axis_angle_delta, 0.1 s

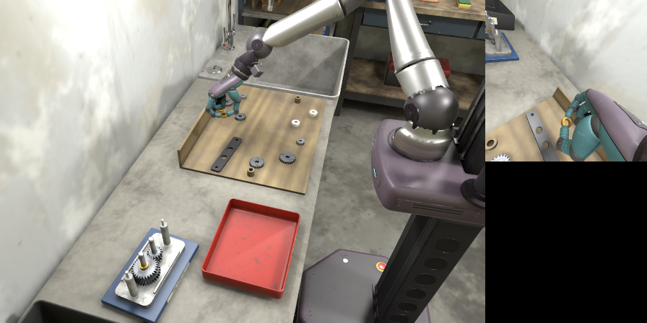R 588 -98 1010, -6 16 -98, 93 36 0, 7, tips 17 30 106, 18 61 108, 6 43 67, -10 41 60, -21 40 54. Base. Camera 357 810 1697, 13 -72 -68, -98 -20 1

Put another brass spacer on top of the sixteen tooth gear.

position: 1.1 6.3 1.0; rotation: 0.29 -0.11 0.95 0.4; gripper: 0.4; thumb: 0.0 0.1 -0.1; index: 0.1 -0.4 -0.2; middle: 0.0 0.0 0.0; ring: 0.0 0.0 0.0; little: 0.0 0.0 0.0
base: 0.0 0.0 0.0
